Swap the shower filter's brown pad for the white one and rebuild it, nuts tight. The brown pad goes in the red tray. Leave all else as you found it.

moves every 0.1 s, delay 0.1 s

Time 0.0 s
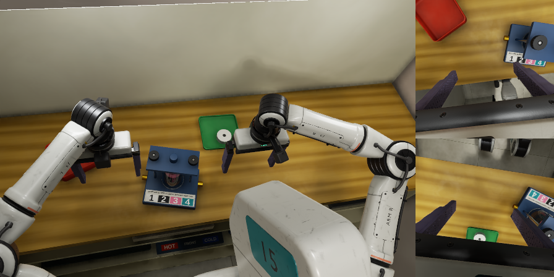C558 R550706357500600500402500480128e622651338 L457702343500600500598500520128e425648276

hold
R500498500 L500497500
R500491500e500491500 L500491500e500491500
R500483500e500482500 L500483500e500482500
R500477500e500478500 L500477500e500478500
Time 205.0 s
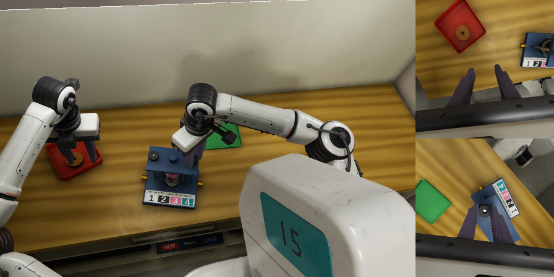C558 R511702358500600500418500443027e584645344 L438697351500600500599500512045e418652282

R500500500500557500500
R500500500501556500500
R500500500501556500500
R500500500500557500500
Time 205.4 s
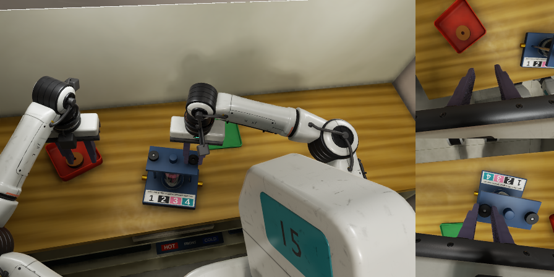C558 R511702358500600500403500524027e584643343 L438697351500600500599500512045e418652282

R500500500500557500500
R500500500500556500500
R500500500500556500500
R500500500500557500500
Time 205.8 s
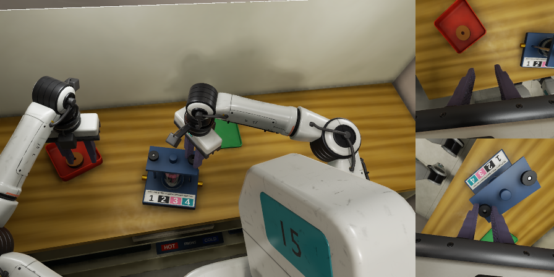C558 R511702358499600500454500589027e584641342 L438697351500600500599500512045e418652282

R500500500500557500500e499491497
R500500500500557499500
R501500500500557499500
R501500500500556500500
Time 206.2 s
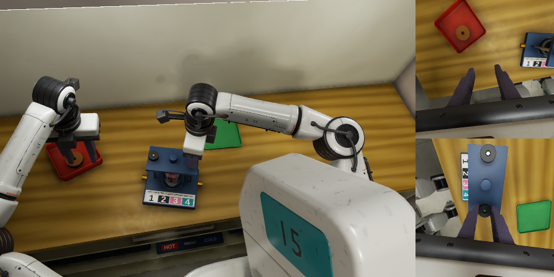C558 R511703358500600500537500593027e584637341 L438697351500600500599500512045e418652282

R501500500500556500500
R500500500500557499500e498489494
R500500500500557499500
R500500500500556500500
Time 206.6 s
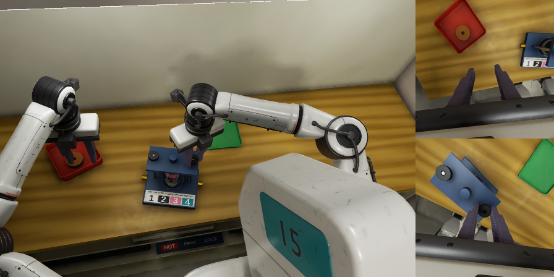C558 R511703358500600500594500534027e583633339 L438697351500600500599500512045e418651282

R501500500500556499500
R501500500500557499500
R500500500500557499500
R500501500500557499500
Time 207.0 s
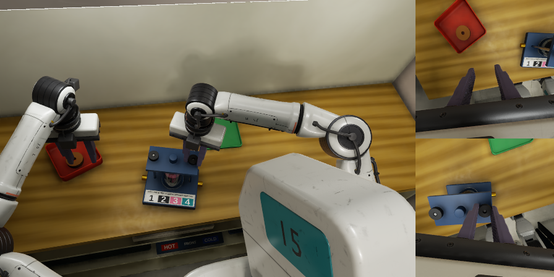C558 R511703358500600500587500451027e583629337 L438697351500600500599500512045e418652282

R500501500500556499500e495487490
R500501500500556499500
R500501500500553499510
R500501500500533499508
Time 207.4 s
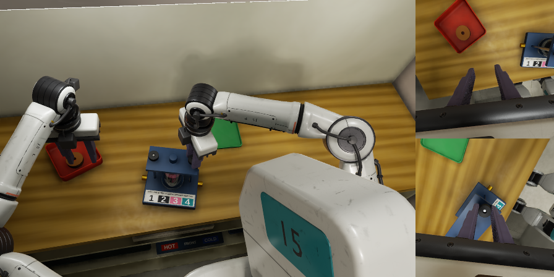C558 R511703358500600500522500402027e581624333 L438697351500600500599500512045e418651282

R500500500500512499500
hold
hold
hold
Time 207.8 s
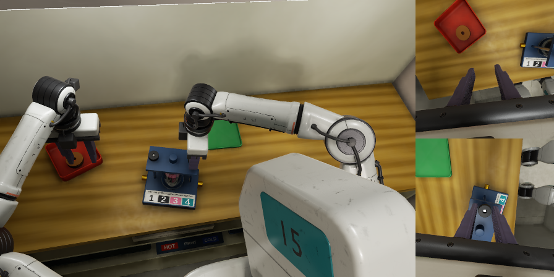C558 R511703358500600500502500400035e580624332 L438697351500600500599500512045e418651282

hold
hold
R500500500500476500500
R500500500500452500500
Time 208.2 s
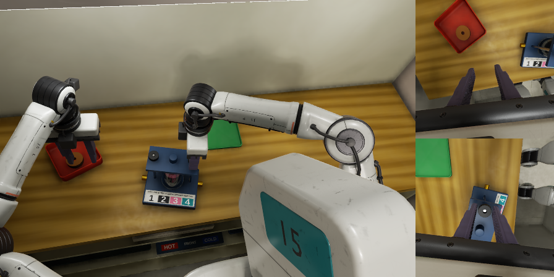C558 R511703358500600500516500401035e580624333 L438697351500600500599500512045e418651282

R501501500499444500500
R500500500499444500500
R499500500500444501500
R500500500500443501500
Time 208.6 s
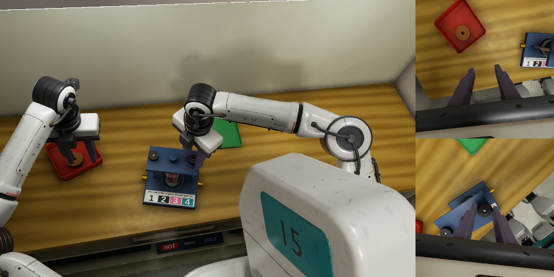C558 R511703358500600500584500446035e582629337 L438697351500600500599500512045e418651282

R500500500500443500500
R500500500500444500500
R500500500500444500500
R500500500500443500500
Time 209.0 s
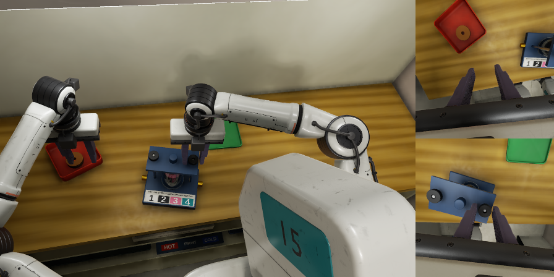C558 R511703358500600500596500528035e584634339 L438697351500600500599500512045e417651282

R500500500500443500500
R500500500500444500500
R500500500500444500500e500505502
R500500500500443500500
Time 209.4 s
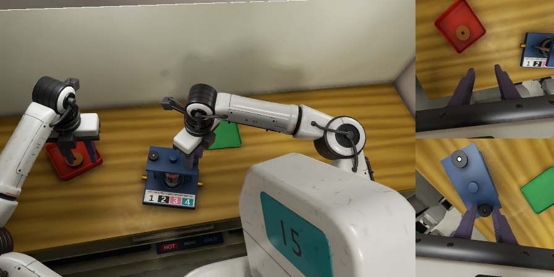C558 R511703358500600500542500591035e584638341 L438697351500600500599500512045e418652282

R500500500500443500500
R500501500499444500500
R500500500499444500500
R500500500500443500500
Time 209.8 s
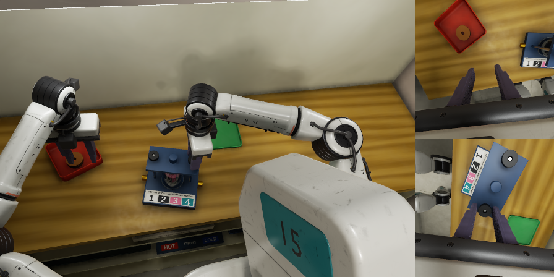C558 R511703358500600500459500591035e584641342 L438697351500600500599500512045e418652282

R500500500500443500500
R500500500500444500500
R500500500500444500500
R500501500500443500500
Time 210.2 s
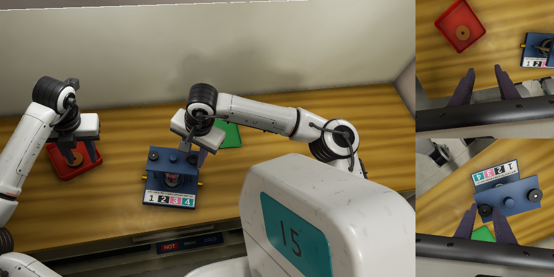C558 R511703358500600500405500530035e584644343 L438697351500600500599500512045e418652282

R499500500500443500500
R500500500500444500500
R500500500500444500500e499501500
R500500500500443500500
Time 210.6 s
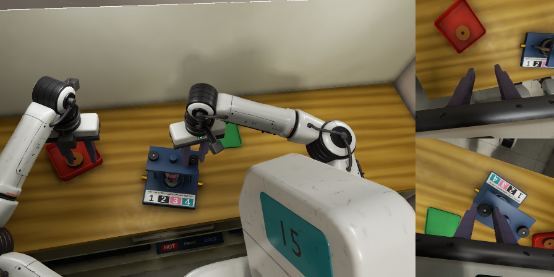C558 R511703358500600500415499448035e584646344 L438697351500600500599500512045e418652282

R500500500500443500500
R500500499500447500465
R500500500501467500500
hold
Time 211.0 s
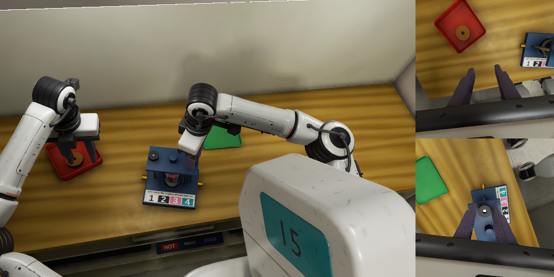C558 R511703358500600500469500405031e584648344 L438697351500600500599500512045e418652282

hold
R500500500500504500500
R500500500500523500500
R500500500500545500500
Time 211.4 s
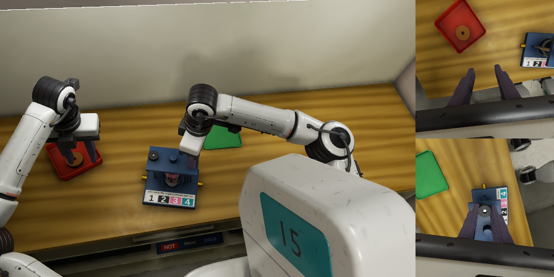C558 R511703358500600500457500410026e584648344 L438697351500600500599500512045e418652282

R500500500500555500500
R500500500500556500500
R500500500500556500500
R500500500500557500500
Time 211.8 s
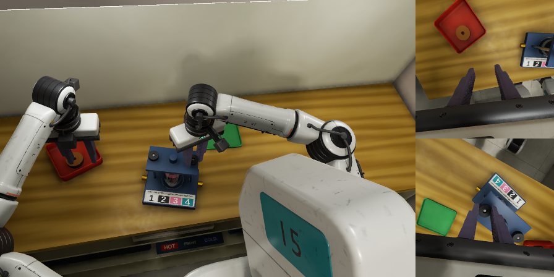C558 R511703358500600500404500471026e584646344 L438697351500600500599500512045e418652282

R500500500500557500500
R500500500500557500500e500492498
R500500500500557500500
R500500500500556500500
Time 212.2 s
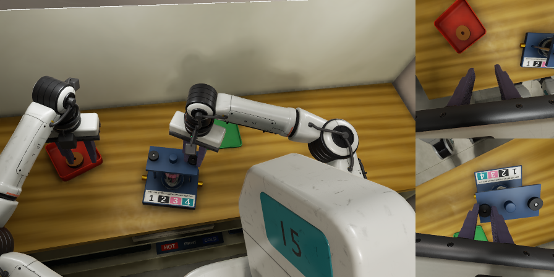C558 R511703358500600500415500553026e584643343 L438697351500600500599500512045e418652282

R500500500500556500500
R500500500500557500500
R500501500500557500500
R500501500500556500500e500489496
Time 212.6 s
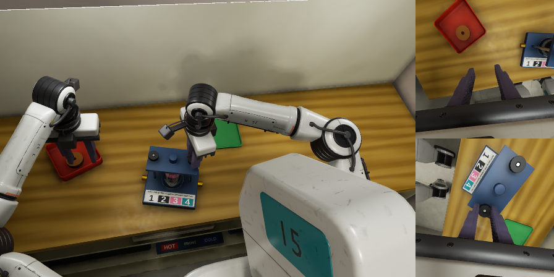C558 R511703358500600500484500599025e584641342 L438697351500600500599500512045e418652282

R500501500500556500500
R500501500500557499500
R500501500500557499500
R500501500501557500500
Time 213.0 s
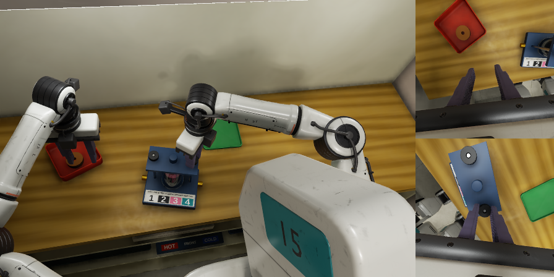C558 R511703358500600500564500577025e584636341 L438697351500600500599500512045e418652282

R500501500501556500500
R500501500500556500500
R500501500500557499500
R500501500500557499500
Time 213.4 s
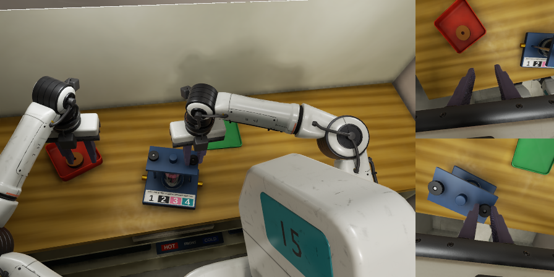C558 R511703358500600500600500502025e583633339 L438697351500600500599500512045e418652282

R500501500500556500500
R500501500500556499500
R500501500500557499500
R500501500500557499500e496487491
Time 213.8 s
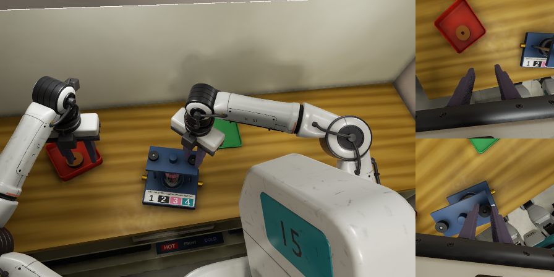C558 R511703358500600500568500426025e582629336 L438697351500600500599500512045e418652282

R500501500500556499500
R500501500500552499510 L499500500
R500501500500533499500
R500501500500512499500
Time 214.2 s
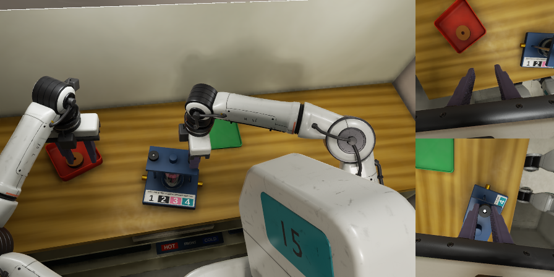C558 R511703358500600500504500400027e581624333 L438697351500600500599500512045e418651282

hold
R501499500500500500500
hold
hold
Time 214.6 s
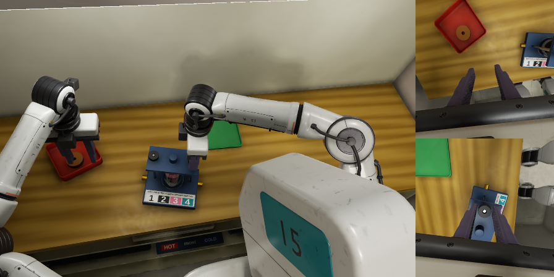C558 R511703358500600500502500400035e581624333 L438697351500600500599500512045e418651282

hold
R500500500500476500500
R500500500500452500500
R500501500500444500500
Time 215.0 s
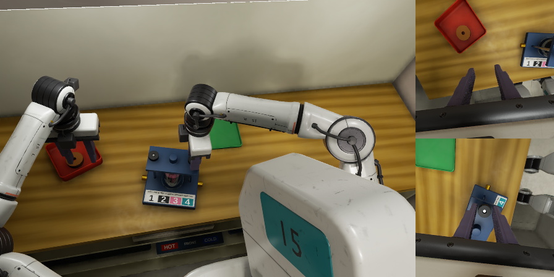C558 R511703358500600500536500407035e582626335 L438697351500600500599500512045e418651282

R500501500500444500500
R500500500500444500500
R500500500500443500500
R499500500500443500500
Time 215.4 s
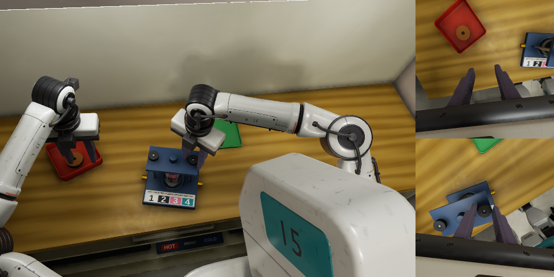C558 R511703358500600500594500466035e583631338 L438697351500600500599500512045e418651282

R500500500500444500500
R500500500500444500500
R500500500500443500500
R500500500500443500500
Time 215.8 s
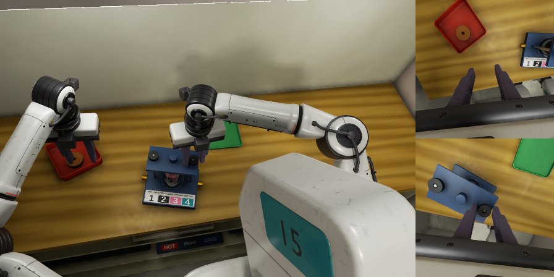C558 R511703358500600500588500548035e584636340 L438697351500600500599500512045e418651282

R500500500500444500500
R500500500500444500500e499506502
R500500500500443500500
R499500500500443500500
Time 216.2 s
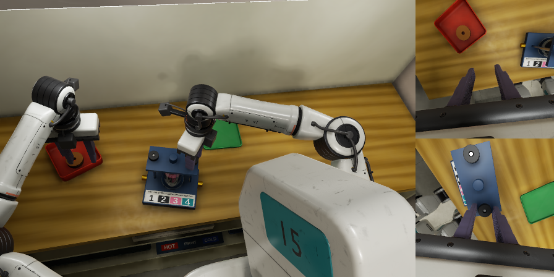C558 R511703358500600500521500598035e584639342 L438697351500600500599500512045e418652282

R500500500500444500500
R500501500500444499500
R500500500500443499500
R500500499499443500500
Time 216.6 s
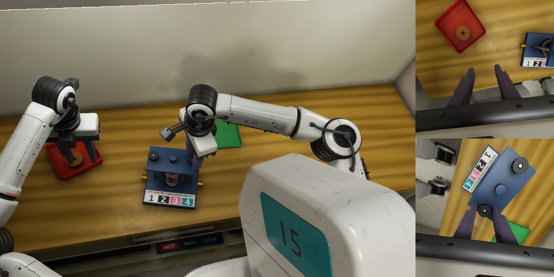C558 R511703358500600500441500581035e584643343 L438697351500600500599500512045e418652282

R500500500499444500500
R500500500500444500500
R500500500500443500500e499502501
R500500500500443500500
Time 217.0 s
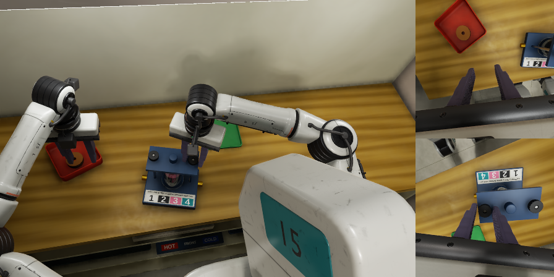C558 R511703358500600500400500508035e584645344 L438697351500600500599500512045e418651282

R500500500500444500500
R500501500500444500500
R500500500500443500500
R500500500500443500500
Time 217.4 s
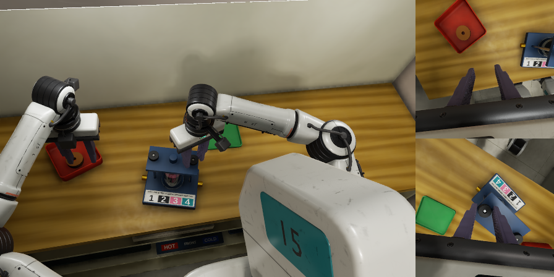C558 R511703358500600500428500431035e584647344 L438697351500600500599500512045e418651282

R500500500500447500465
R500500500500467499500
R500500500
hold
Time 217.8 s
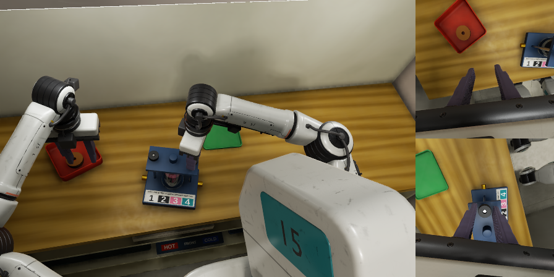C558 R511703358501600500471500404028e583648344 L438697351500600500599500512045e418651282

R500500500500500501500
hold
R500500500500504500500
R500500500500524500500
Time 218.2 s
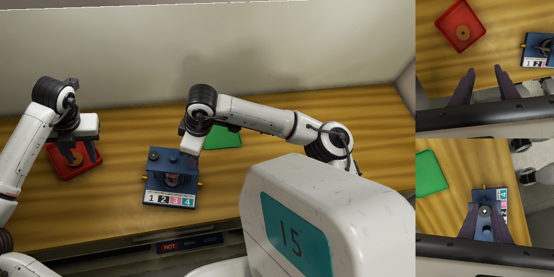C558 R511703358500600500469500405027e583648344 L438697351500600500599500512045e418651282

R500500500500545500500
R500500500500554500500
R500500500500556500500
R500500500500557500500
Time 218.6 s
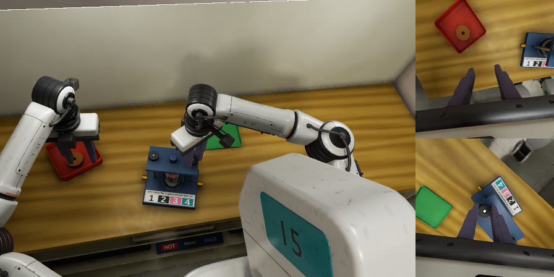C558 R511703358500600500412500452027e584647344 L438697351500600500599500512045e418651282

R500500500500557500500e501492498
R500500500500556500500
R500500500500556500500
R500500500500557500500
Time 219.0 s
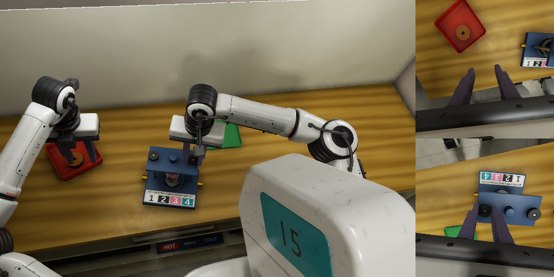C558 R511703358500600500406500534027e584644343 L438697351500600500599500512045e418652282

R500500500500557499500
R500500500500557499500
R500500500500557500500
R500500500500556499500
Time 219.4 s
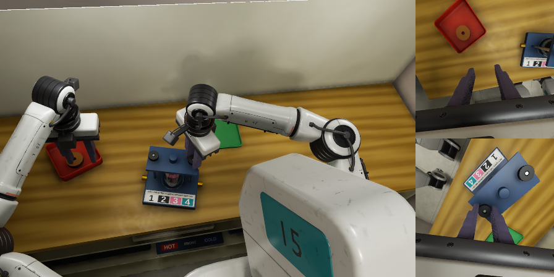C558 R511703358499600500464500593027e584642343 L438697351500600500599500512045e418652282

R501500500500556499500e499490496
R500500500500557500500
R501500500500557500500
R500500500500556500500
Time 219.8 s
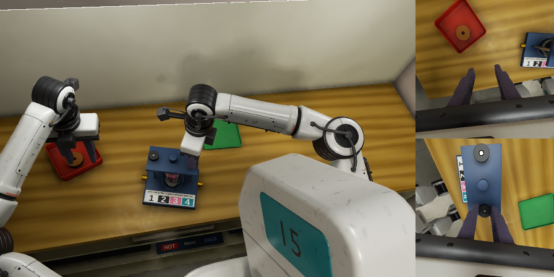C558 R511703358500600500546500589027e584638341 L438697351500600500599500512045e418652282

R500500500500556500500
R500501500500557500500
R501501500500557500500
R501501500500557499500e498489494
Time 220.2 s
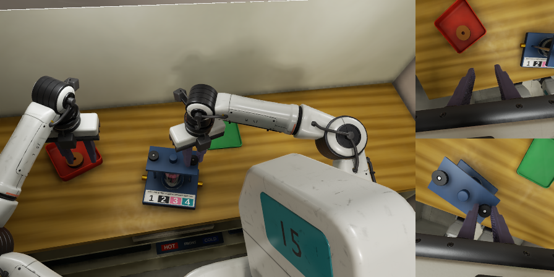C558 R511703358500600500597500524027e584635340 L438697351500600500599500512045e418652282

R500501500500556499500
R500501500500556499500
R500501500500557499500
R500501500500557499500
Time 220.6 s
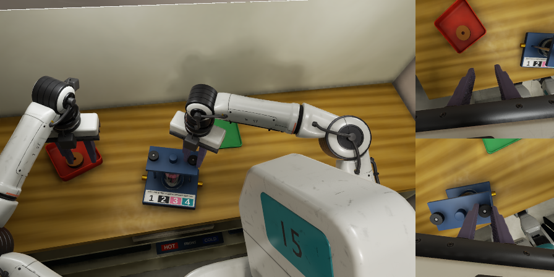C558 R511703358500600500582500442027e583630337 L438697351500600500599500512045e418652282

R500501500500556499500
R500501500500556499500
R500501500500553499510
R500501500500533499508
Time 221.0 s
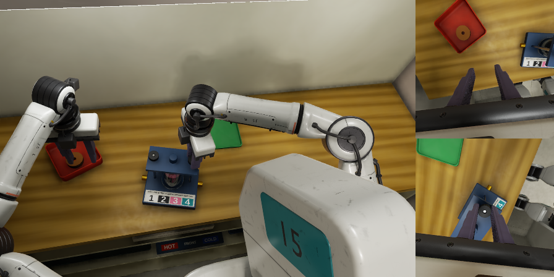C558 R511703358500600500513500401027e581626334 L438697351500600500599500512045e418652282

R500501500500512499500
hold
hold
hold
